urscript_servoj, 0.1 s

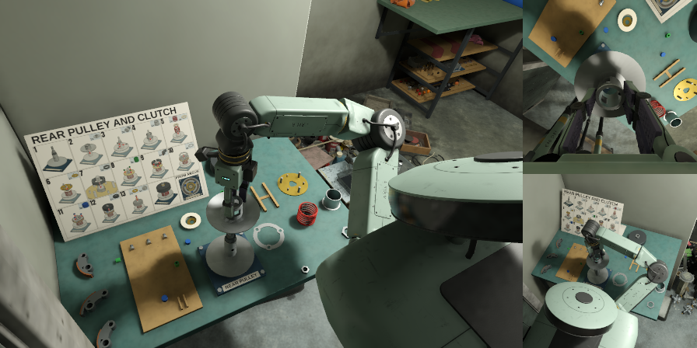R joints 43 118 -57 115 -50 104 43, 525 153 1075, 0 -1 -100, 68 -73 1, 43. Torso joints 611. Base. Camera 51 379 1699, 60 -37 -71, -46 -88 7
servoj([0.7457, 2.0597, -0.9995, 2.0120, -0.8705, 1.8097, 0.7464])
rq_move(163)
set_torso([0.611])
set_base([0.000, 0.000, 0.0000])

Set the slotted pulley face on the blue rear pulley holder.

servoj([0.6993, 2.0119, -1.0089, 2.0697, -0.8958, 1.7900, 0.8514])
rq_move(189)
